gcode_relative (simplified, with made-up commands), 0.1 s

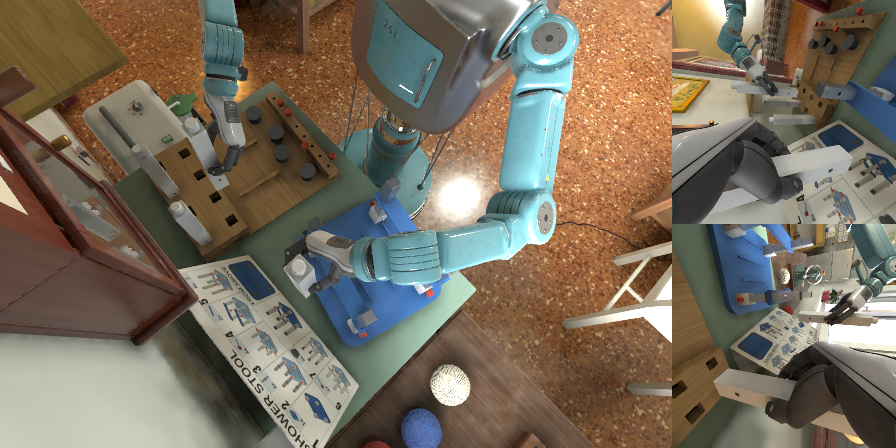R 620 -65 1013, 68 -8 -73, 9 100 -2, 25, tips 16 26 124, 22 67 125, 4 67 126. L 638 257 1072, 61 3 -79, -4 100 1, 25, tips 15 -26 124, 21 -66 125, 4 -66 125. Base. Camera 714 352 1732, -26 -19 -95, -75 66 7

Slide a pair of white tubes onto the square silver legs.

T1 G91 G1 X-12.3 Y15.7 Z11.9 A0.1 B0.2 C-0.6 S10.7
T2 G91 G1 X-5.8 Y12.7 Z7.4 A0.0 B-0.2 C-1.4 S10.4
